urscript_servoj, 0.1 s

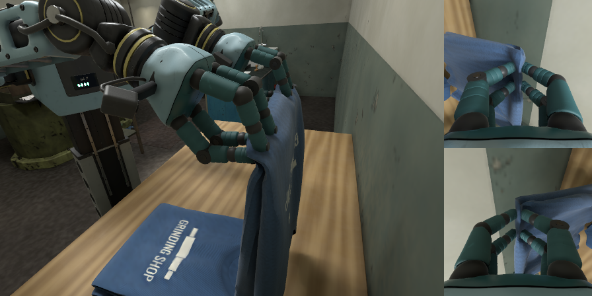R joints 96 17 -87 50 80 -41 -166, 780 -71 424, 77 35 -53, -49 -22 -85, 1, tips 19 -7 130, 19 11 129, -19 10 128, -19 -8 131. L joints 109 10 -106 68 -126 79 88, 704 99 423, 77 35 -53, 48 22 85, 2, tips 18 9 129, 19 -9 128, -19 -11 129, -19 9 131. Torso joints 783. Base. Camera 917 -252 536, -64 60 -47, 71 70 -6
servoj([1.6839, 0.2963, -1.5218, 0.8742, 1.3915, -0.7080, -2.8969]) # right
rq_move(253) # right
set_thumb([0.019, -0.007, 0.130]) # right
set_index([0.019, 0.011, 0.129]) # right
set_middle([-0.019, 0.010, 0.128]) # right
set_ring([-0.019, -0.008, 0.131]) # right
servoj([1.8990, 0.1721, -1.8439, 1.1885, -2.2078, 1.3732, 1.5305]) # left
rq_move(250) # left
set_thumb([0.018, 0.009, 0.129]) # left
set_index([0.019, -0.009, 0.128]) # left
set_middle([-0.019, -0.011, 0.129]) # left
set_ring([-0.019, 0.009, 0.131]) # left
set_torso([0.783])
set_base([0.000, 0.000, 0.0000])

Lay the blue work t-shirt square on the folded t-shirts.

servoj([1.6556, 0.2733, -1.5215, 0.8367, 1.3738, -0.6460, -2.9046]) # right
rq_move(255) # right
set_thumb([0.019, 0.013, 0.118]) # right
set_index([0.019, -0.017, 0.113]) # right
set_middle([-0.019, -0.016, 0.113]) # right
set_ring([-0.019, 0.023, 0.110]) # right
servoj([1.8784, 0.1687, -1.8668, 1.1732, -2.2499, 1.3418, 1.5545]) # left
rq_move(254) # left
set_thumb([0.019, -0.008, 0.120]) # left
set_index([0.019, 0.016, 0.113]) # left
set_middle([-0.019, 0.017, 0.112]) # left
set_ring([-0.019, -0.023, 0.110]) # left
set_base([0.000, 0.000, 0.0001])
